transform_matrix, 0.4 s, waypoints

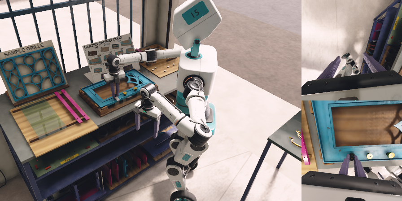R 538 48 90, 0 0 -100, -78 -63 0, 18. L 260 419 169, 0 0 -100, 94 -35 0, 95. Base. Camera 114 1371 1123, 11 -78 -61, -98 -17 4
right matrix: 0.626 -0.780 0.000 0.538 -0.780 -0.626 -0.002 0.048 0.002 0.001 -1.000 0.090; gripper: 0.018
left matrix: 0.348 0.937 -0.001 0.260 0.937 -0.348 0.000 0.419 0.000 -0.001 -1.000 0.169; gripper: 0.095
base: 0.000 0.000 0.000

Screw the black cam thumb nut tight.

right matrix: -0.222 -0.975 -0.004 0.538 -0.975 0.222 0.000 0.048 0.001 0.004 -1.000 0.091; gripper: 0.033
left matrix: 0.349 0.937 -0.001 0.260 0.937 -0.349 0.001 0.420 0.000 -0.001 -1.000 0.169
